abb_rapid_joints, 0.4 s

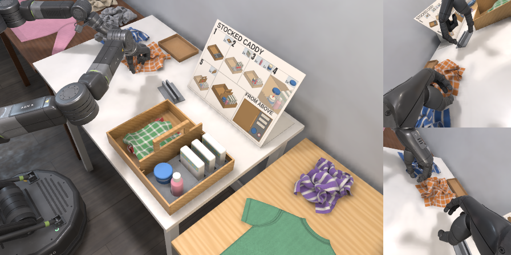R joints 119 37 -103 77 98 -55 11, 654 -166 952, 0 0 -100, 87 49 0, 47, tips 15 16 124, 24 78 125, 6 78 125, -10 40 66, -21 39 60. L joints 102 23 -87 69 93 -51 -3, 669 26 906, 8 -9 -99, -66 74 -12, 12, tips 15 -33 124, 24 -60 126, 6 -60 126, -10 -40 66, -21 -39 60. Torso joints 178. Base. Camera 148 -1125 1805, 42 50 -76, 78 -63 1
T_ROB_R: MoveAbsJ [118.5,36.9,-102.8,77.0,98.1,-55.2,11.0], vmax, fine, tool0;
T_ROB_R: g_MoveTo 47.5;
T_ROB_R: Set_thumb [14.9,15.7,123.9];
T_ROB_R: Set_index [24.0,77.9,125.2];
T_ROB_R: Set_middle [6.4,78.5,125.0];
T_ROB_R: Set_ring [-9.9,40.2,65.9];
T_ROB_R: Set_little [-21.0,38.7,59.7];
T_ROB_L: MoveAbsJ [102.2,23.1,-86.7,68.7,92.8,-50.9,-3.2], vmax, fine, tool0;
T_ROB_L: g_MoveTo 11.7;
T_ROB_L: Set_thumb [15.2,-33.4,124.5];
T_ROB_L: Set_index [23.8,-59.9,125.6];
T_ROB_L: Set_middle [6.2,-60.3,125.5];
T_ROB_L: Set_ring [-10.1,-39.9,65.7];
T_ROB_L: Set_little [-21.0,-39.0,59.6];
Set_torso [178.3];
Set_base [0.0,0.0,0.0];

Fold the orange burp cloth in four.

T_ROB_R: MoveAbsJ [118.5,37.9,-102.5,77.4,98.3,-55.6,10.2], vmax, fine, tool0;
T_ROB_R: g_MoveTo 47.3;
T_ROB_R: Set_thumb [15.0,16.5,123.9];
T_ROB_R: Set_index [23.9,78.0,125.2];
T_ROB_R: Set_middle [6.3,77.7,124.9];
T_ROB_R: Set_ring [-10.0,40.3,65.9];
T_ROB_R: Set_little [-20.7,38.6,59.6];
T_ROB_L: MoveAbsJ [98.7,19.0,-85.8,63.2,93.1,-48.4,-8.2], vmax, fine, tool0;
T_ROB_L: Set_index [23.9,-60.1,125.7];
T_ROB_L: Set_middle [6.2,-60.5,125.6];
T_ROB_L: Set_ring [-10.1,-40.0,65.4];
T_ROB_L: Set_little [-20.7,-39.0,59.8];
